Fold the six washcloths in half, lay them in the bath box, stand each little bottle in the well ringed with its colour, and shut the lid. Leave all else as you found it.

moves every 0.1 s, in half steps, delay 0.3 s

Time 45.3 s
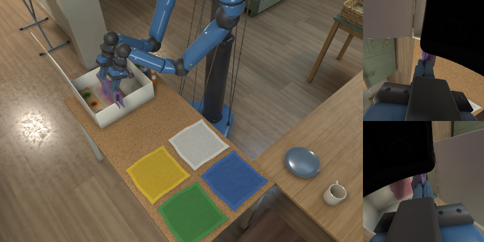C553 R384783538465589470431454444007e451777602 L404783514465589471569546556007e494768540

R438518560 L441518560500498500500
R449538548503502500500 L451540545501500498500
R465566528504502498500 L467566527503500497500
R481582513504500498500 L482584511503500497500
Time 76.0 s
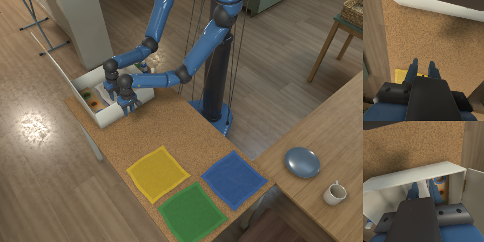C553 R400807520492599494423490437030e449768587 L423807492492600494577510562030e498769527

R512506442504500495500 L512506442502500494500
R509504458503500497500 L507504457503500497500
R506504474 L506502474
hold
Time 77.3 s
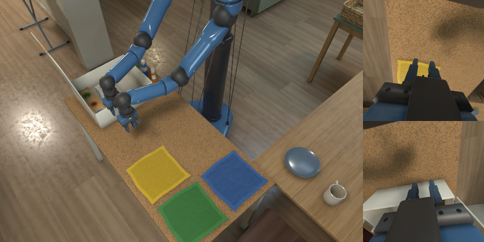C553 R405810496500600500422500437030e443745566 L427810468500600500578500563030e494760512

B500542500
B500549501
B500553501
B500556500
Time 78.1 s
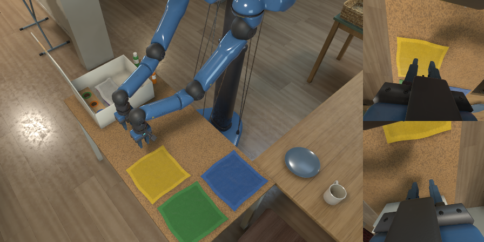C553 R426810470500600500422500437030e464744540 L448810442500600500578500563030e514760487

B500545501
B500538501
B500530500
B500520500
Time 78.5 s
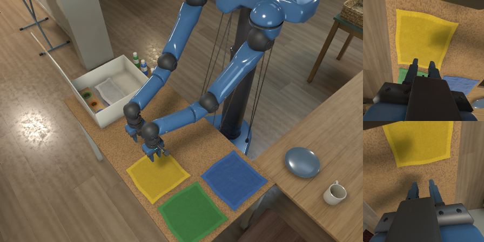C553 R441810450500600500422500437030e479744520 L464810422499600500578500563030e530760467

B500510500
hold
hold
hold
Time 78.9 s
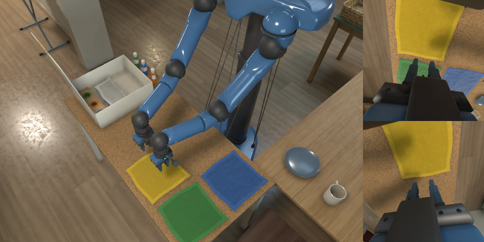C553 R450810439499600500422500437030e488744509 L473810411499600500578500563030e539760456

hold
hold
hold
hold
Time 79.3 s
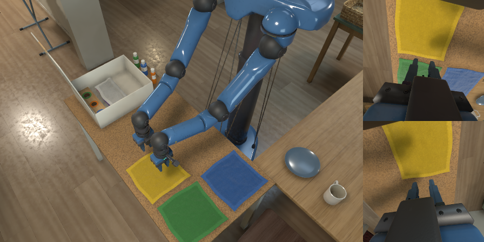C553 R450810440500600500422500437030e488744509 L473810412500600500578500563030e539760456

hold
hold
hold
R500506500e500508500 L500506500e500508500
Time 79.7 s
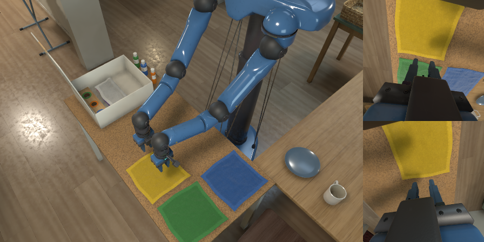C553 R450810439500600500422500437030e489744509 L473810411499600500578500563030e539760456

R501518498e500520500 L501520498e500520500
R501532498e500534500 L501532498e500534500
R500544500e500540500 L500542500e500542500
R499552502e500542500 L499552502e502544501
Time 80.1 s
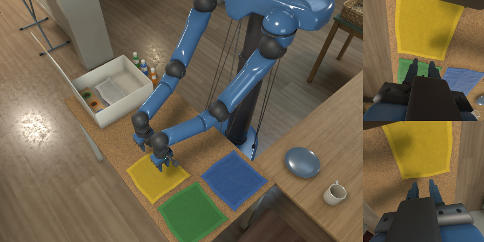C553 R450811439500600500422500437030e489745509 L473811411500600500578500563030e539760456

R499550502e500540500 L499550502e502542501
R500542500e500540500 L502542501e500540500
R501536498e500540500 L502538501e500540500
R503540500e500540500 L502540501e500542500
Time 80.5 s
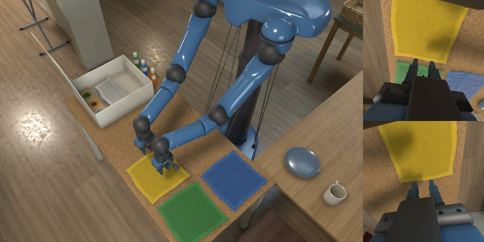C553 R450820439500600500422500437030e489753509 L473820411500600500578500563030e539769456

R500540500e500540500 L500540500e500540500
R500538500e500540500 L500538500e500540500
R500538500e500540500 L500538500e500540500
R502540501e500542500 L500538500e500540500
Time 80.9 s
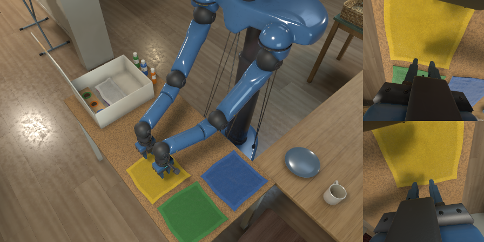C553 R450829439500600500422500437030e489762509 L473829411500600500578500563030e539778456

R500538500e500542500 L500538500e500540500
R500534500e500542500 L500534500e500542500
R500524500e502542501 L500526500e500538500
R500512500e502526501 L500512500e500522500
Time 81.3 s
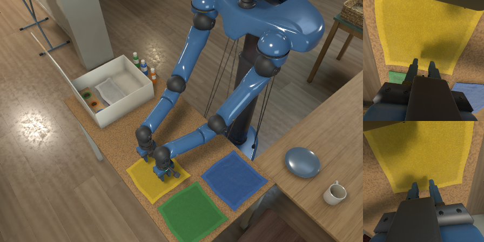C553 R450839439500600500422500437030e489771509 L473839411500600500578500563030e539787456

Re500506500
hold
hold
hold
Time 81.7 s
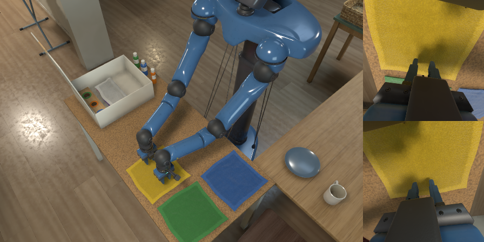C553 R450845439500600500422500437030e489779509 L473845411500600500578500563030e539794456

R500504500500500500530 L501504498500500500530
R501506498 L501506496
R501508496 L501508496
R501512496 L499510494
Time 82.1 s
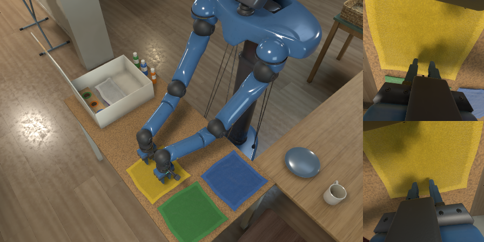C553 R450844439500600500422500437030e489779509 L473844411500600500578500563030e539794456

R501514496 L499514494
R501516496500502500500 L501516496
R500516497 L500516497
R500514497 L501516498
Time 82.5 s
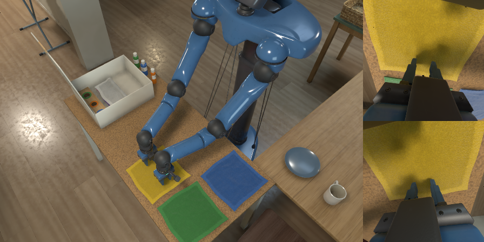C553 R450847438500600500422500437042e488777508 L473846410500600500578500563044e539794455

R500510500 L500510500
R502508501 L500508500
L500506500501500498500
R500506500
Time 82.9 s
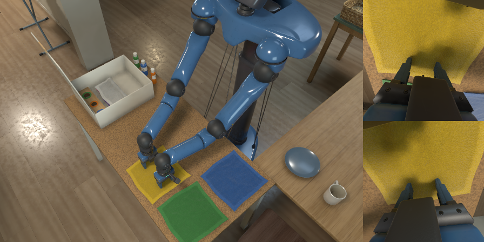C553 R450850437500600500422500438060e487774506 L473850409500600500578500563060e539794455

hold
hold
R500506500500500500497 L502504501500502500497
hold
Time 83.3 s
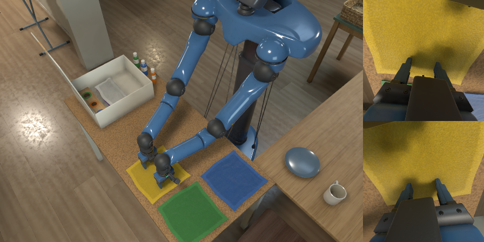C553 R450850437499600500422499438060e487773506 L473851409500600500578500563060e538793455

hold
hold
R502506501500500500497 L500504500500500500497
hold
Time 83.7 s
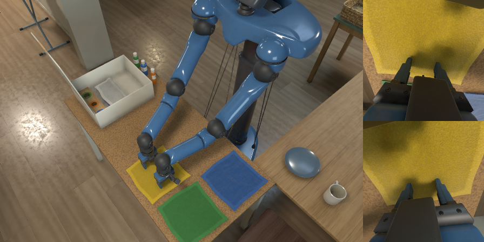C553 R450850437500600500422500438060e487773506 L473851409500600500578500562060e538793455

R500506500500500500497 L500504500500500500497
hold
R500506500500500500497 L500504500501500498497
hold
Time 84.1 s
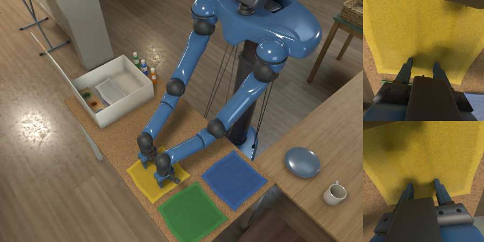C553 R450850437499600500422499438055e487773506 L473851409500600500578500562055e539793455

R500506500501500498497 L500504500500500500497
hold
R502506501500500500497 L500504500500500500497
hold
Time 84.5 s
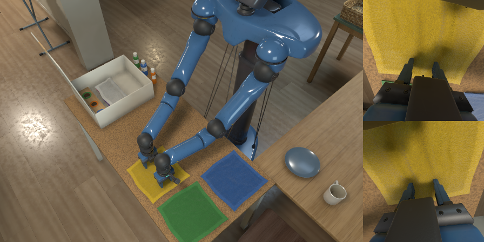C553 R450850437499600500422500438051e487773506 L473851409500600500578500562050e538793455

R502506501500500500497 L500504500500500500497
hold
R502506501500500500497 L500504500500500500497
hold
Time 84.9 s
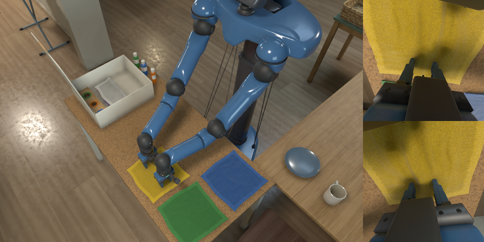C553 R450850437500600500422500438046e487773506 L473851409500600500578500562045e538793455

R499506502501500498497 L500504500501500498497
hold
R500506500500500500497 L500504500500500500497
hold
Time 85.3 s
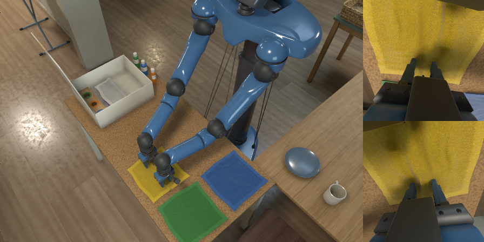C553 R450850437499600500422499438042e487773506 L473851409500600500578500562040e539793455

R500506503500500500497 L500504500500500500497
hold
R500506503500500500497 L500504500500500500497
hold
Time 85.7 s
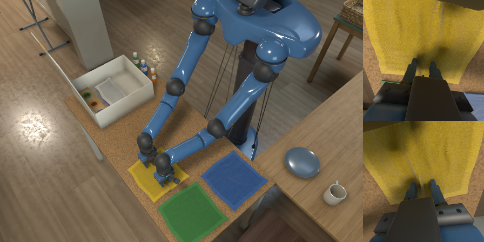C553 R450850437500600500422500438037e487772505 L473851409500600500578500562035e538793455

R502506501501500498497 L500504500500500500497
hold
R499506502500500500497 L500504500501500498497
hold
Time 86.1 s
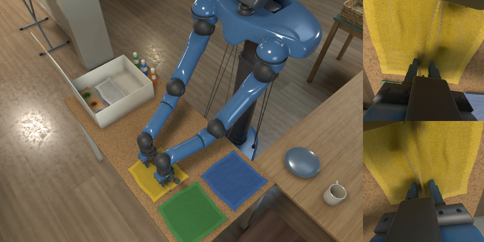C553 R450850437500600499422499438032e487774506 L473851409500600500578500562030e538793455

R500506503500500500497 L500504500500500500497
hold
R500506503500500500497 L500504500500500500497
hold
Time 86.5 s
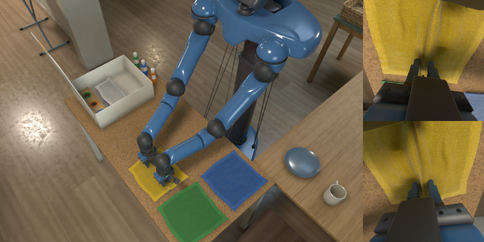C553 R450850437500600500422500438028e487773506 L473851409500600500578500562025e538793455

R500506500503500500497 L500504500500500500497
hold
R500506503500500500497 L501504498500500500497
R500506503
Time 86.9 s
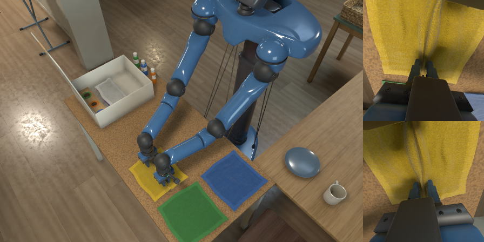C553 R450850437500600499422499438024e488774506 L473851409500600500578500562021e538793455

R500506503500498500497 L502504501501498498497
hold
R500506503501500498497 L500504500500500500497
hold
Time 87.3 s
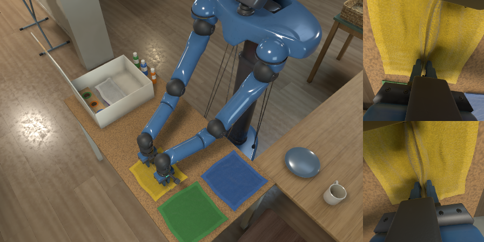C553 R450850437500600499422499438019e487774506 L473851409500600500578500562016e538793455

R500506503502500501497 L500504500500500500497
hold
R502506501501500498497
hold
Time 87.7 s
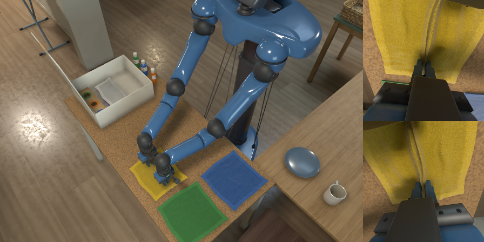C553 R450850437500600499422500437015e487773506 L473851409500600500578500563011e538793455

hold
hold
R500504503e503498503 L500502500
R500494503e502490501 L500492500e500486500
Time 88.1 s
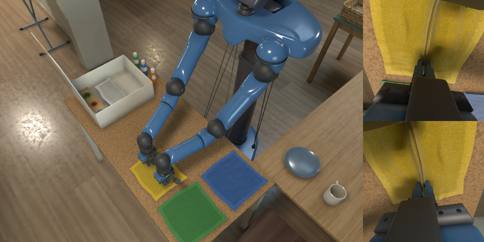C553 R450850437500600500422500437011e487772505 L473851409500600500578500563009e538793455

R500478503500500500497e502476501 L500478500e500474500
R502462501e502464501 L502462501e500462500
R502450501e502460501 L502450501e500456500
R502444501e502464504 L502444501e500456500
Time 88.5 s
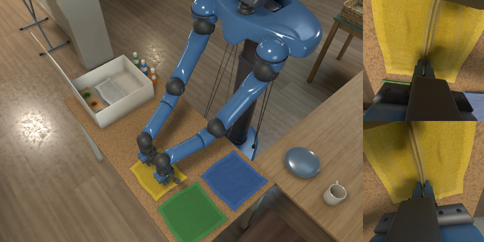C553 R450849437500600500422500437010e487771506 L473849409500600500578500563009e538792455

R502448501e500464503 L500448500e498458499
R500458503e500460500 L500456500e500458500
R499460502500500500496e500458500 L500458500e500458500
R500458500500500500497e498456499 L500460500e500458500
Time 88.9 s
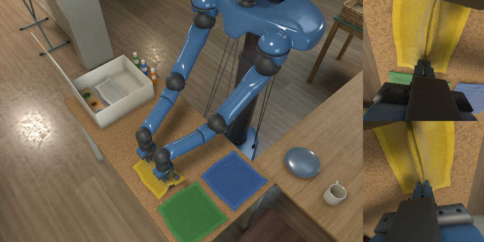C553 R450839437500600500422500437008e487764506 L473839409500600500578500563009e539783455

R502456501e500458500 L502458501e500458500
R502456501e500456500 L503456500e500458500
R502458501e498456499 L503458500e500458500
R500458500e500456500 L500458500e498458499
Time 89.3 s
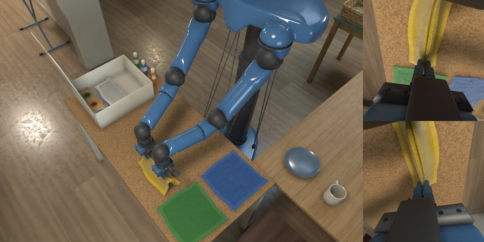C553 R450829437500600500422500438007e488754506 L473829409500600500578500563009e538773455

R500462500e498456499 L500460500e498458499
R499472502e497448495 L500470500e500458500
R500484503e498464496 L500486500e500474500
R500494500e500490497 Le500492500
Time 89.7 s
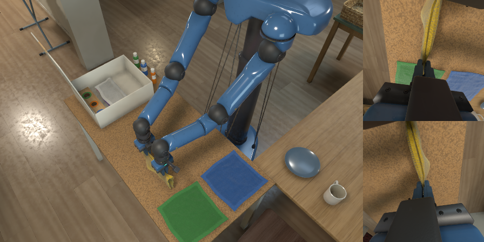C553 R450819437500600500422500438007e488745506 L473819409500600500578500563009e539764455

hold
hold
hold
hold
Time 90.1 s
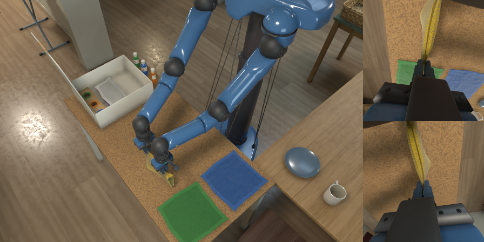C553 R451817438500600500422500438007e487738506 L473817409500600500578500563009e539758455

hold
R499486507497500503497 L501484508497500503497
R497472513495500506500 L500472513495500506500
R496464523495500509500 L498462522494500508500
